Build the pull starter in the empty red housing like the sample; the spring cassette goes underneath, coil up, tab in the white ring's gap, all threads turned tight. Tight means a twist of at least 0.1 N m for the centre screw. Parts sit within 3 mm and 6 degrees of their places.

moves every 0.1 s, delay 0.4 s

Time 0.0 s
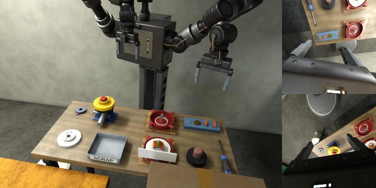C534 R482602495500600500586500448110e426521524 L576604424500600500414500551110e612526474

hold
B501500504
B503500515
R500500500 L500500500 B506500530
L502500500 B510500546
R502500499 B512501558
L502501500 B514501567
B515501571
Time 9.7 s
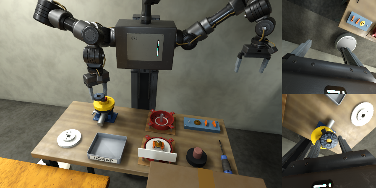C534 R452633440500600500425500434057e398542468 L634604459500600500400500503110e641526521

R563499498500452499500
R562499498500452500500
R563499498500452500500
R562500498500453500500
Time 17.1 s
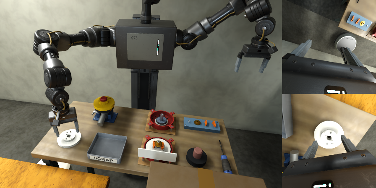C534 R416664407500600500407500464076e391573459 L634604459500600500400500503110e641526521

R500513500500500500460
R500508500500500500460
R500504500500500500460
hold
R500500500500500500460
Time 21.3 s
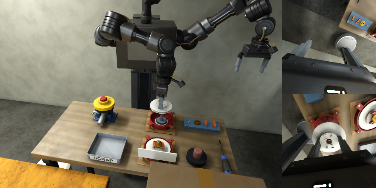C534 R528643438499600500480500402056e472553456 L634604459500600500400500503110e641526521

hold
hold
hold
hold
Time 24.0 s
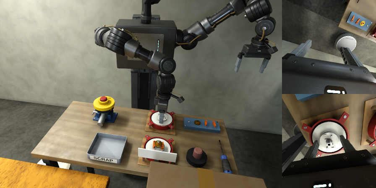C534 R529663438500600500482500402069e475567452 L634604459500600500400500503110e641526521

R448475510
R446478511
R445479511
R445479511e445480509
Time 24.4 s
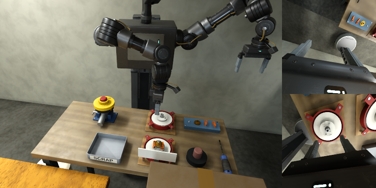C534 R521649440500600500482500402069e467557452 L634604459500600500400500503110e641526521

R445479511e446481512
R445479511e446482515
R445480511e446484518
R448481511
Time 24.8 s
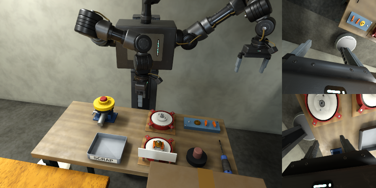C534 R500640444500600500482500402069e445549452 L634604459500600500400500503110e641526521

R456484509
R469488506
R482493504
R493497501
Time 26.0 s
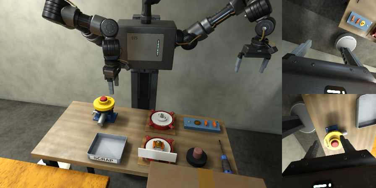C534 R467628450500600500482500402069e410539464 L634604459500600500400500503110e641526521

R500500501 L505505505497506504500
L506508506497507505500
L506510507497508507500
L505512507496510508500e515518516
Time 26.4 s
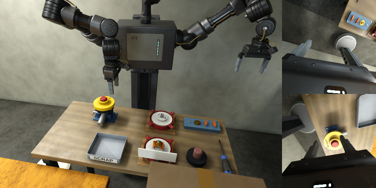C534 R467628450500600500482500402069e410539464 L634605460498600500400498504110e642527522

L504514506495512508500e515520516
L502517506493514509500e517525517
L499520505492516510500e520532517
L496522503491518511500e520536515
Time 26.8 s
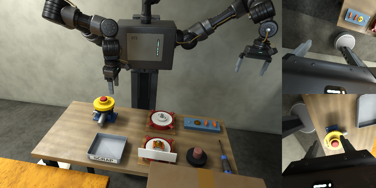C534 R467628450500600500482500402069e410539464 L637608462490599496402490515110e647532527

L492524500490520511500e519540511
L486525497488522511500e518543508
L480526494486525511500e517546503
L474526491484527511500e515548497
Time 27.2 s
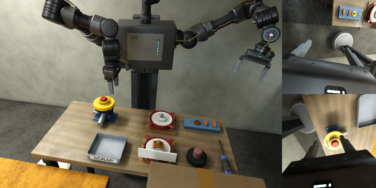C534 R467628450500600500482500402069e410539464 L637615464475596489409481536110e654542534

L468525487482529511500e513551491
L462522483480531511500e510551484
L455519480479533510500e508549476
L448516478476535510500e503545469
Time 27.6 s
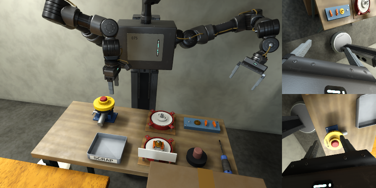C534 R467628450500600500482500402069e410539464 L631625463457589484428477566110e661559538

L443511478474536509500e499541463
L440506478472538507500e495536458
L440503480470539505500e492527452
L440499482467541504500e488517450
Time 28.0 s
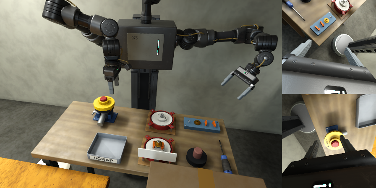C534 R467628450500600500482500402069e410539464 L616634456438577484466492594110e666579532

L445499486467541502500e485510451
L453499490466541499500e484501453
L462501493466540497500e484494457
L470501495467539496500e484487462
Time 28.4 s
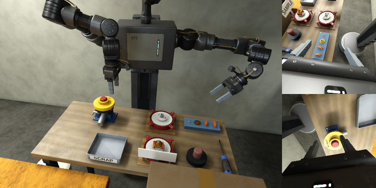C534 R467628450500600500482500402069e410539464 L592636447425566493517529594110e664593515

L477503496468539495500e483485465
L483503496469538494500e483480470
L488503497471538493500e484477472
L493502496472537492500e483474476
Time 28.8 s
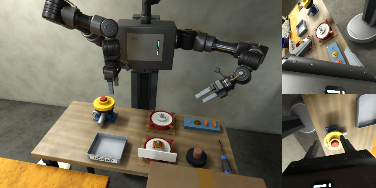C534 R467628450500600500481500402069e410539464 L574636443426567506560562550110e658594496

L497501496474537492500e484472479
L500500495476537492500e483470481
L504498495478536491500e483469484
L507497494480535491500e484469487
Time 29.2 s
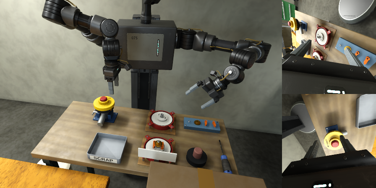C534 R467628450500600500482500402069e410539464 L568638442437577513576564486110e652587484

L509496494481534490500e484468490
L512495493483533490500e484468492
L514493493486531490500e484469494
L515492493488529490500e485470496
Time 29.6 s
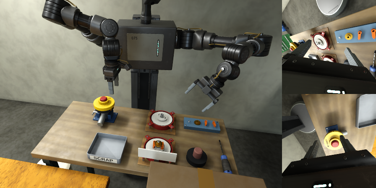C534 R467628450500600500481500402069e410539464 L569637439454588513561542433110e645576476

L516492493489526490500e485472498
L516491494490524490500e487474500
L516490494492522491500e488475502
L515489495494520491500e489477502
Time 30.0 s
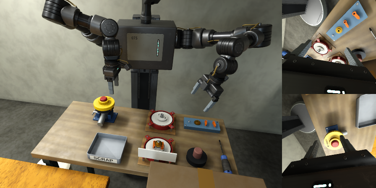C534 R467628450500600500481500402069e410539464 L573635437471595510529519406110e639563473

L514490495495517492500e490481502
L513491496496515492500e491483502
L512493496497512494500e493486503
L510493497498510495500e494488503
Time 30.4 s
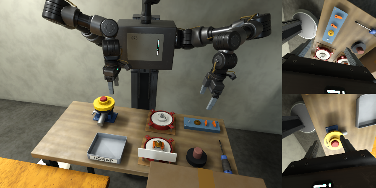C534 R467628450500600500482500402069e410539464 L580632434486599505498505400110e634553473

L507494498498507496500e496491503
L505496499498505497500e496493501
L503498500499503498500e498496501
L501499500
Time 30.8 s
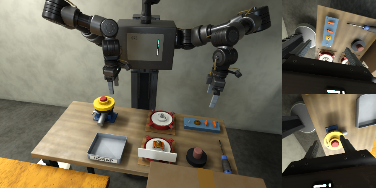C534 R467628450500600500482500402069e410539464 L585628433496600502479501402110e631546474

hold
hold
hold
L500510501500500500488
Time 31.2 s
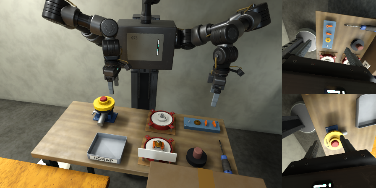C534 R467628450500600500481500402069e410539464 L587627432500600500472500404110e630543475

L500521501500500500462
L500537500
L500547499500499500460
L500552500500499500471
L500551501500500500480
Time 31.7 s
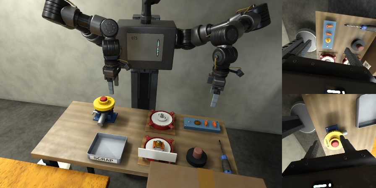C534 R467628450500600500482500402069e410539464 L587629432500600500472500404108e629544474

L500545501
L500539501e503530490
L500530500
L500522500
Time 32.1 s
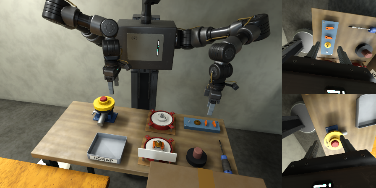C534 R467628450500600500482500402069e410539464 L587647432500600500473500404052e630553469

L500512500
hold
hold
hold
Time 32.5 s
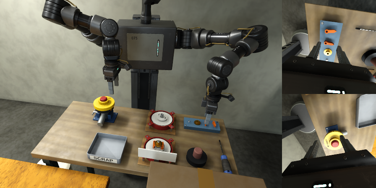C534 R467628450500600500482500402069e410539464 L587662432500600500473500404052e631565464

hold
L500503499500499500500
L501506499
L501507500
L501507500500499500460
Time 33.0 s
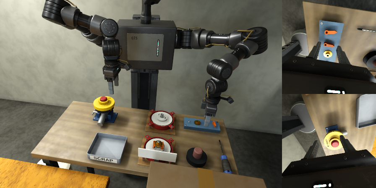C534 R467628450500600500481500402069e410539464 L587664433500600500473500404052e631567464

L500505500500499501460
L500503500500500500460
L500501500500500500464
hold
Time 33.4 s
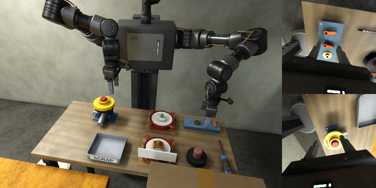C534 R467628450500600500482500402069e410539464 L587666432500600500473500404052e631568463

hold
hold
hold
L499490500
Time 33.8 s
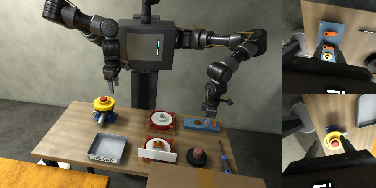C534 R467628450500600500482500402069e410539464 L587667432500600500474500403036e631569463

L496478501
L482468502
L466466504500499500500
L450476505500498500500
L441488506500497500500e458487476
L438498506501497500500e451493473
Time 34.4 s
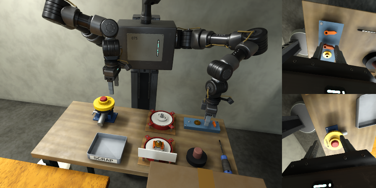C534 R467628450500600500482500402069e410539464 L587663432500600500474500403036e631567464

L437500506501497500500e449495475
L438500507500497501500e448499478
L437499507500497501500e446499481
L438499507500497501500e444500484
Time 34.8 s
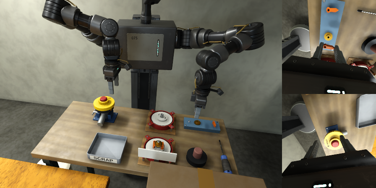C534 R467628450500600500481500402069e410539464 L569654434500600500477500403036e620560458

L441501506500497500500
L454504505
L470508503
L487508502
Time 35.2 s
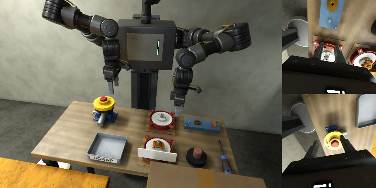C534 R467628450500600500482500402069e410539464 L545653436500600500481500402036e599558449

L496506500
hold
hold
hold
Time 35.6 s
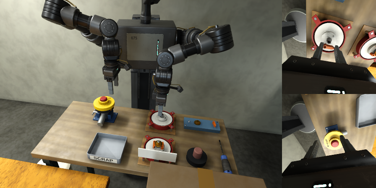C534 R467628450500600500481500402069e410539464 L526655438500600500483500401036e581560444

L501502502
L502504502
L502506502
L501507501
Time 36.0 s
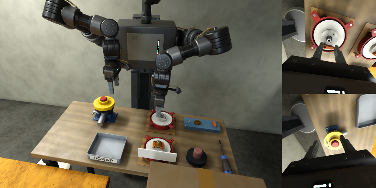C534 R467628450500600500482500402069e410539464 L525657438500600500483500401036e580561444

L500508500
L500507500
hold
hold
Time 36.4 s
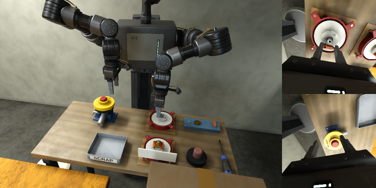C534 R467628450500600500482500402069e410539464 L525658439500600500483500401036e580562444

hold
L500500500500499500510
hold
hold
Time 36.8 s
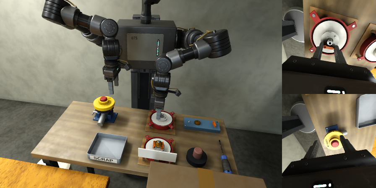C534 R467628450500600500481500402069e410539464 L525661439500600500483500401036e580564443

hold
L502495500
L504485500
L516479498
L535482496500498500500
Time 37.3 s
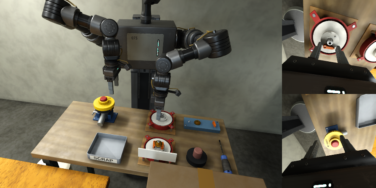C534 R467628450500600500482500402069e410539464 L525661439500600500484500401046e580564443

L553491495500497500503
L561500494500496500500e555498514
L563506493500497500500e556501517
L562507493500497500500
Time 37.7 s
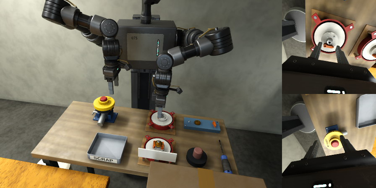C534 R467628450500600500482500402069e410539464 L527656438500600500484500401046e583561444

L561507493500497500500
L560507493500496499500
L561507493500496499500
L562507493500496499503
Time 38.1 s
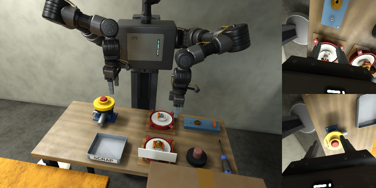C534 R467628450500600500482500402069e410539464 L550655436499600500489500401049e604560450

L559508494500497500500e538507527
L554510495500497500500
L542511495
L524512497500498499500
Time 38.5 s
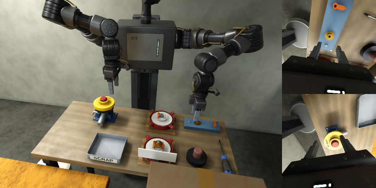C534 R467628450500600500481500402069e410539464 L574658433500600500493500400049e623563459

L510509498
L502505500
hold
hold
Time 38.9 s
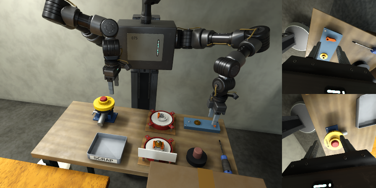C534 R467628450500600500482500402069e410539464 L595661432499600500497500400052e637567469

hold
L500503499500501500500
L500506498
L500508498
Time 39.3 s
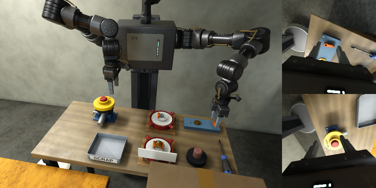C534 R467628450500600500481500402069e410539464 L598664431500600500498500400052e637568469

L500507499499500500460
L500505500499500500460
L500503501500500500460
L500501500500500500460
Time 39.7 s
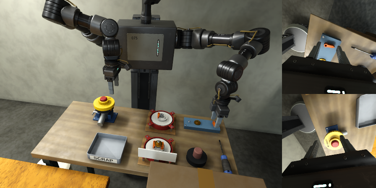C534 R467628450500600500482500402069e410539464 L598665431500600500497500400052e637569469

L499500500500500500464
hold
hold
hold
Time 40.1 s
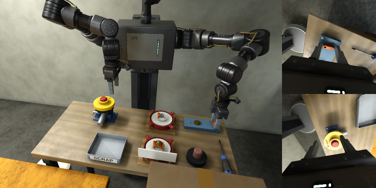C534 R467628450500600500482500402069e410539464 L598667431500600500497500400036e637570468

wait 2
L500489500500499500500
L497477500500495500500
L485467502500480500500
L472467504500463500500e487480494
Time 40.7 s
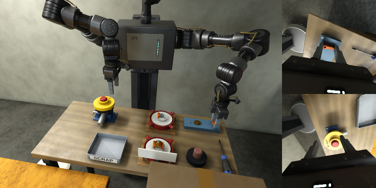C534 R467628450500600500482500402069e410539464 L597667431500600500497500400036e637570468

L462477505501449500500e480484487
L457489504501443500500
L456498505501440501500
L456500505500440501500
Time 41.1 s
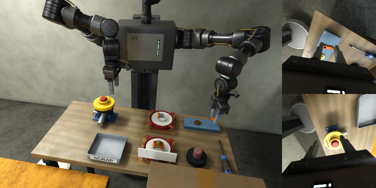C534 R467628450500600500482500402069e410539464 L594658431500600500515500401036e637567469

L456501506500439501500e470502479
L455500506500439500500e466497479
L455499505500439500500e462491481
L455499505500439500500e462491483
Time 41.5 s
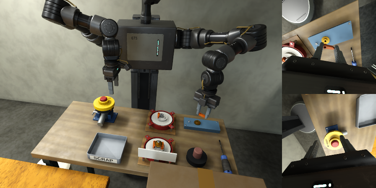C534 R467628450500600500481500402069e410539464 L578654433500600500579500439036e628563463

L456500505500439501500e463497484
L457500506500439501500e464501485
L456500506501439501500
L458501505501442500500e461500488
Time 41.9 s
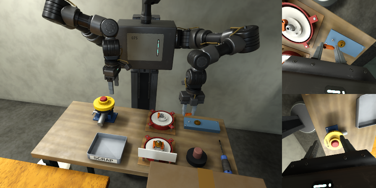C534 R467628450500600500482500402069e410539464 L560654435500600500599500517036e615562454

L465504504501452500500e465496492
L475507503500466500500
L488507502500482501500
L497505501
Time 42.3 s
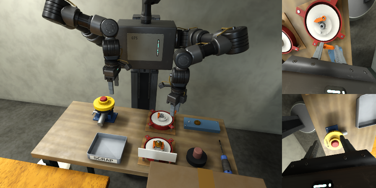C534 R467628450500600500482500402069e410539464 L543654437500600500555500584036e600562448

L501503500
L501501500500500500500
hold
hold
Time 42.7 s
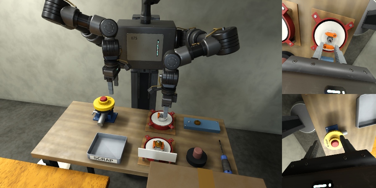C534 R467628450500600500481500402069e410539464 L534656438500600500517500599036e589562445

L500500500
L501501500
L501503500
L500506501
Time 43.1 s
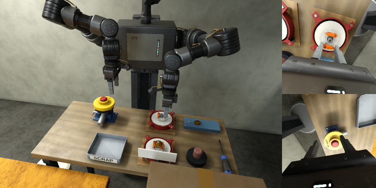C534 R467628450500600500482500402069e410539464 L534657438499600500516500599036e590562445

L500507501
L500507501
L500506500
L500507500500499499500
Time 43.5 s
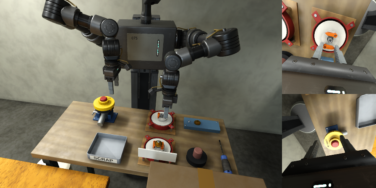C534 R467628450500600500482500402069e410539464 L534657437499600500516500599036e590563445

hold
hold
hold
L500501500500500500510
